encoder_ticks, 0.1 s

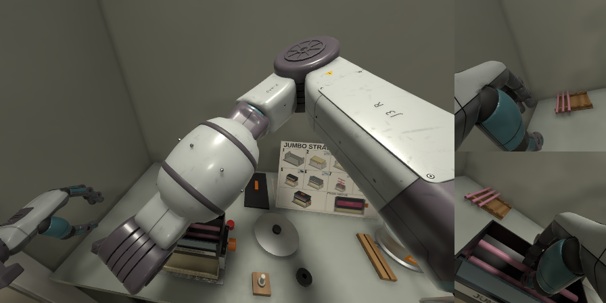R joints 137 12 -118 134 59 -102 146, 535 26 139, 19 -10 -98, 90 -39 21, 7, tips 21 44 153, 30 72 154, 6 72 154. L joints 30 24 17 143 40 -74 16, 598 274 208, 48 -30 -82, -86 1 -51, 46, tips 21 -24 153, 30 -91 155, 6 -91 154. Torso joints 415. Base. Camera 230 -24 588, 81 -23 -54, -27 -96 0
3608,2187,711,3575,2720,883,3711,7,21,44,153,30,72,154,6,72,154,2389,2323,2244,3674,2506,1201,2233,46,21,-24,153,30,-91,155,6,-91,154,415,0,0,2048

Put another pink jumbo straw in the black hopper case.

3606,2185,707,3575,2716,884,3714,0,22,54,150,30,65,152,6,68,153,2389,2323,2244,3674,2507,1201,2233,47,21,-24,153,30,-91,155,6,-91,154,415,0,0,2048
